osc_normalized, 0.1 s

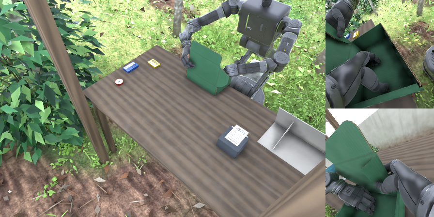R 672 -76 944, 2 90 -43, 100 0 5, 12, tips 15 37 123, 21 64 125, 4 63 124, -13 62 122, -28 63 109. L 593 49 817, -15 -3 -99, -8 100 -2, 74, tips 16 -1 124, 21 -90 125, 5 -90 124, -12 -91 122, -28 -93 108. Base. Camera 1620 612 1898, -44 -46 -77, -72 70 -1

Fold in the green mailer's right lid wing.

[-0.007, -0.015, 0.000, 0.000, 0.000, 0.000, 0.54, 0.000, -0.048, 0.000, 0.000, 0.036, 0.001, 0.000, 0.034, 0.001, -0.001, 0.037, 0.000, 0.000, 0.030, 0.000, 0.000, 0.000, 0.000, 0.000, 0.000, 0.000, -0.48, 0.000, 0.000, 0.000, 0.000, 0.000, 0.000, 0.000, 0.000, 0.000, 0.000, 0.000, 0.000, 0.000, 0.000, 0.000, 0.000, 0.000, 0.000]
